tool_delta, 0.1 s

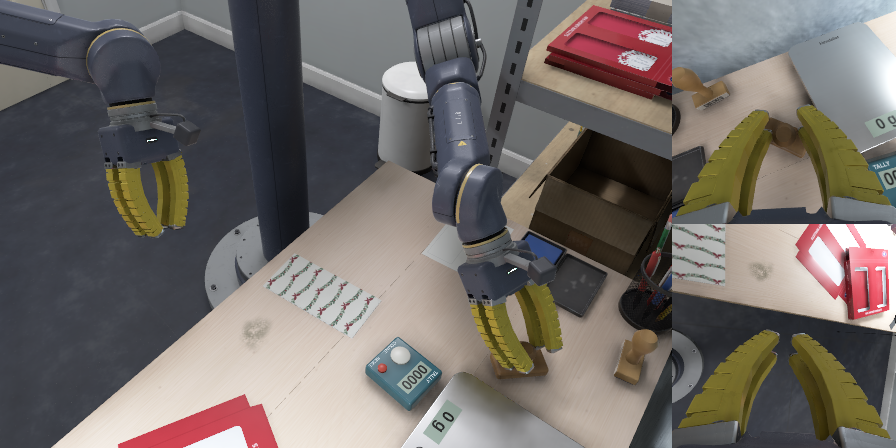R -252 575 551, 14 85 -51, -58 -34 -74, 15. L 270 666 400, 39 71 -59, -83 0 -56, 34. Camera 1434, 0 71 70, 100 0 0

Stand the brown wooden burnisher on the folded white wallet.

R500500500500500500499 L500500500500500500466
